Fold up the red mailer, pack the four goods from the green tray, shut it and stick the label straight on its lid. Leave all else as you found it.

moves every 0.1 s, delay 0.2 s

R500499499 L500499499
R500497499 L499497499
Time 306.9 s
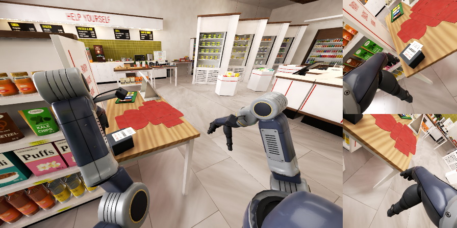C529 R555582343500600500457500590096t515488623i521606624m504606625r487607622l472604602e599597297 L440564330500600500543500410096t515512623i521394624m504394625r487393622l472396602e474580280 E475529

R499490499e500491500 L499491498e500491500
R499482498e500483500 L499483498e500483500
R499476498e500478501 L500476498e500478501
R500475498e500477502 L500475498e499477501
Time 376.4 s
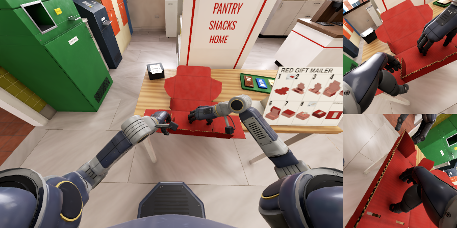C552 R541627335502598521402498517077t514501624i520593625m504593625r487594622l473593608e607603264 L500616320529596506490509401043t516481624i520424625m504421625r488422622l472420609e425619270 E500552

L508501499t502483495m500507499r500506500l500505500
L508501498t502490497i500508498
L507501498t501503502i500501500m500499501
L507501497t500499501i500505500m500504500r500506500l500506500
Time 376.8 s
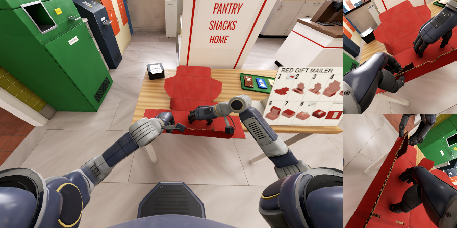C552 R541627335502598521402498517077t514500624i520593625m504593625r487594622l473593608e607603264 L504616319529596507491509401013t516461619i520437623m504430623r488428622l472426609e428619272 E500552

L506502497t500498500r500506500l500507500
L505502497t500499500i500503500m500505500r500506500
L505502496t501498500r500504500l501504500
L504502496
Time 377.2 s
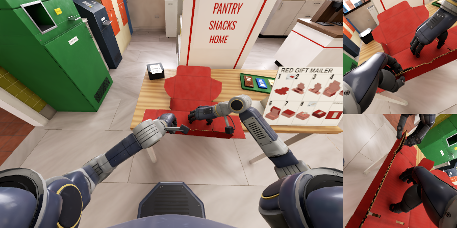C552 R541627335502598521402498517077t514501624i520593625m504593625r487594622l473593608e607603264 L506617318529596507491510401011t515462621i520440623m504433624r488434622l472432609e429619273 E500552

L503502497
L503502497t500495499i500504500m500503500r500503500l500503500
L503502497
L502502496i500505499m500503500l500503500
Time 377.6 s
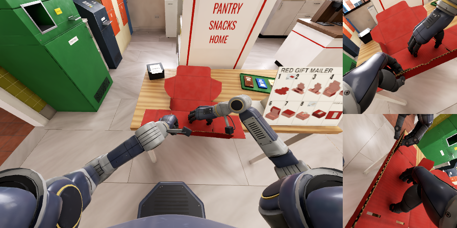C552 R541627335502598521402498517077t514501624i520593625m504593625r487594622l473593608e607603264 L508617317529596507491510401010t516462622i520440624m504435624r488437622l473435609e430619273 E500552

L502502496t502492497i500507498m500503499r500501500
L503502497t502488496i500508497m500503499
L503502498t503485494i500510497m500503499
Lt504483493i500512496m500503499
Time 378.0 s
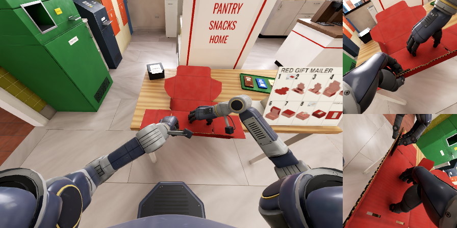C552 R541627335502598521402498517077t514500624i520593625m504593625r487594622l473593608e607603264 L509618316529596507491510401006t514461621i520440624m504439623r488440622l473438609e431620272 E500552

Lt504480491i500514495m500503499
Lt505479490i500515494m500504499
L502501500t505477489i500518493m500506498r500503500l500503500
L501501501t504480491i500516494
L500500502t503487495i499512496m500503499
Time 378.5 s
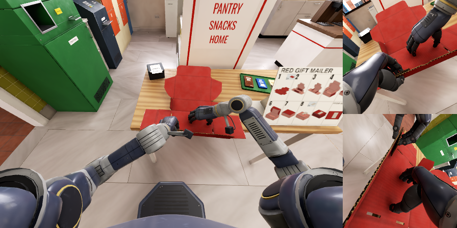C552 R541627335502598521402498517077t514500624i520593625m504593625r487594622l473593608e607603264 L509618316529596507492510401005t515460621i521440624m504440623r488440622l473439609e431620272 E500552

L499500502t502492497i499507498m500501500
L499500502t500497499i500502499r500500499l500499500e496497503
L498499502t499500500i501499500m500499500r500499500l500498500
L497499503t499501500i501498500m500498500r500497500l500497500
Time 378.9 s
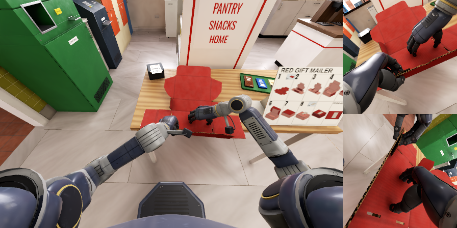C552 R541627335502598521402498517077t514501624i520593625m504593625r487594622l473593608e607603264 L508618316529596507491510401006t515461622i521440624m504441624r488442622l473441609e430619273 E500552

L496498503t500499500i500500499m500499500r500498500l500499500
L496498503t500500499i500499500m500498500r500498500l500498500
L496498503t500502499i500497500m500496500r500496500l500496500
L495498503t499514500i500488501m500490501r500490500l500490500
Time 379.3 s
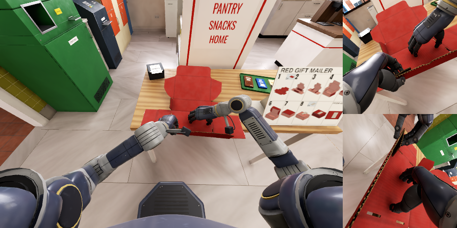C552 R541627335502598521402498517077t514501624i520593625m504593625r487594622l473593608e607603264 L507617317529596506491509401010t515464623i521438624m504439624r488440622l473438609e429619273 E500552

L494498503t500511501i499491501m500495501r500492500l500492500
L493498503t500518501i499485500m500490501r500490500l500488500
L492499503t500507501i499493500m500495501l500493500
L490499503500501500500t500508501i500493500m500491501r500491500l500491500
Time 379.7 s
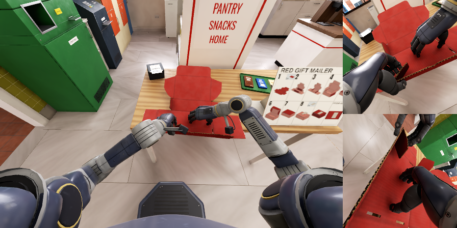C552 R541627335502598521402498517077t514501624i520593625m504593625r487594622l473593608e607603264 L504616319529596507491510401034t515477623i521426625m504431625r488430622l472428609e428619272 E500552

L487498504t500503501i500498500l500495500
L481495504499503500500t500505500i500496500m500493500r500494500l500494500
L474490503497505499500t500503500i500498500m500496500
L467482500497505499500t500503500m500497500r500497500l500497500e480493495
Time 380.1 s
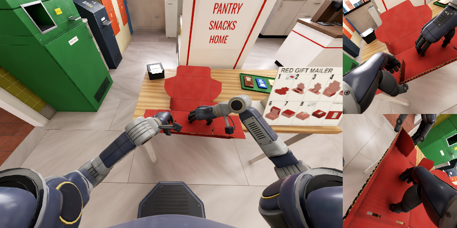C552 R541627335502598521402498517077t514501624i520593625m504593625r487594622l473593608e607603264 L498615320529596505489509401050t515485624i521419625m504421625r488421622l472419609e424619269 E500552

L463475496498504500500i500501500e478490500
L462471492e479489502
L465472491e481489504
L479482494
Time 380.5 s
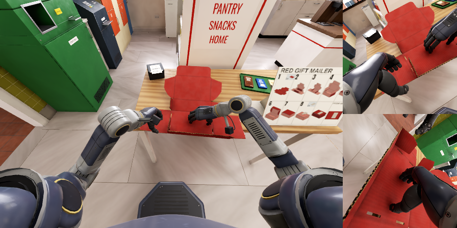C552 R541628335502598521402498517077t514501624i520593625m504593625r487594622l473593608e607603264 L483605319530595501483506402054t515488624i521418625m504419625r488418622l472416609e416616268 E500552

L493494498
hold
L501501500500500500500
hold
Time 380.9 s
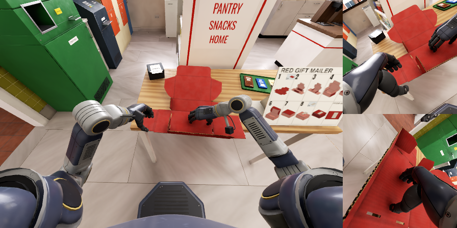C552 R541627335502598521402498517077t514500624i520593625m504593625r487594622l473593608e607603264 L477600317530595501483506402054t515488624i521419625m504419625r488418622l472416609e413613269 E500552

L500498500500501500500l500501500
L497488497501507501500
L495478494502514502500t500498500m500501500r500501500
L495476494502518502500t500499500i500501500
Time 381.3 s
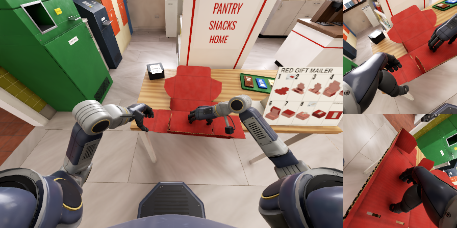C552 R541627335502598521402498517077t514500624i520593625m504593625r487594622l473593608e607603264 L477598317529596500478507403054t515488624i521419625m504419625r488418622l472417609e412612270 E500552

L497479496502518502500r500502500l500501500e482476513
L501484502502518502500t501495500i500503500m500502500
L505490509502518502500t500499500i501500500m500501500l500501500
L510498516501518503500t500495500i500503500m500502500
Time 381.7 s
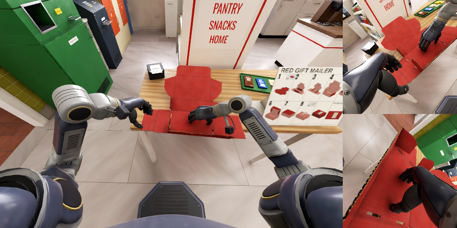C552 R541627335502598521402498517077t514500624i520593625m504593625r487594622l473593608e607603264 L476589315525597496453509412052t515486624i521420625m504420625r488419622l472418609e405603277 E500552

L513503522502518503500t500499500i500501500m500501500r500501500l500501500
L514506524502518502500t500501500
L515507524502517502500t500501500r500502500l500501500
L515507524502517502500i500501500m500501500l500501500
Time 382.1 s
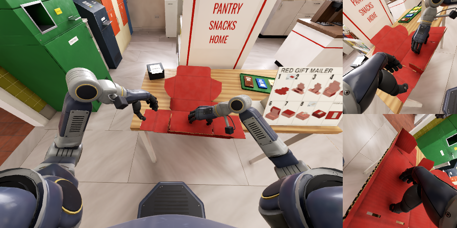C552 R541627335502598521402498517077t514500624i520593625m504593625r487594622l473593608e607603264 L481589324519598492430508429047t515483624i521422625m504421625r488420622l472418609e407599284 E500552

L515506524503517502500i500501500l500502500
L516506525503518502500t500495500i500503500m500502500l500501500
L515507525502518502500t501500500i501500500m500501500r500501500l500501500
L515507524502517502500t500496500i500502500m500502500
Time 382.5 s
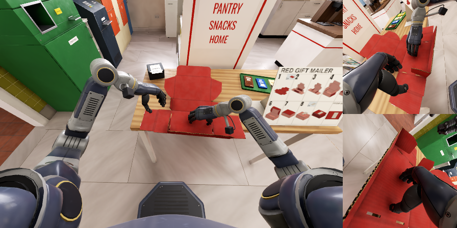C552 R541627335502598521402498517077t514500624i520593625m504593625r487594622l473593608e607603264 L486592333514599491415507448047t515484624i521422625m504422625r488422622l472420609e411596290 E500552

L515506524503517502500t499500500i500501500m500501500r500502500l500501500
L515506524503518502500t499500500e516482520
L515507524503518502500t501500500l500502500
L515507524502517502500t501500500m500501500
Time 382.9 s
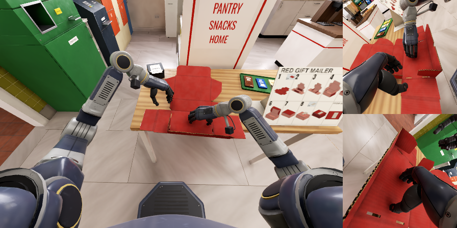C552 R541627335502598521402498517077t514500624i520593625m504593625r487594622l473593608e607603264 L494595346507599490403505477042t515481624i521424625m504424625r488423622l472421609e419587301 E500552

L514508523502516502500r500502500l500502500
L512517521502512502500t500496500i500502500m500501500
L509526518502507501500t500497500i500503500m500503500r500503500l500503500
L505528511501503500500t500497500i500501500m500501500
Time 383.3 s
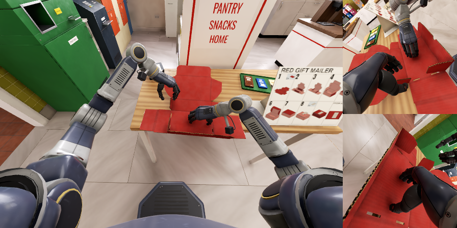C552 R541627335502598521402498517077t514501624i520593625m504593625r487594622l473593608e607603264 L500600356502600492400502500041t515481624i521425625m504425625r488425622l472423609e430580308 E500552

L501525504t500493499i500504500m500503500r500504500l500504500
L500519501t499500500i500501500m500501500
L499514500t500496499i500503499m500502499r500504500l500504500
L499508500t500499500i500503500m500503500
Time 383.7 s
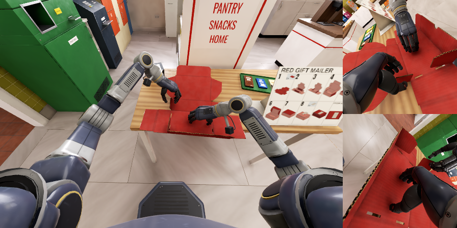C552 R541627335502598521402498517077t514501624i520593625m504593625r487594622l473593608e607603264 L501611359502600492400502503032t515475624i521428625m504428625r488429622l472427609e433584307 E500552

L500503500i500501500m500501500r500503500l500503500
Lt500495499i500502500m500501500
Lt500497500i500504500m500505500r500506500l501505500
hold
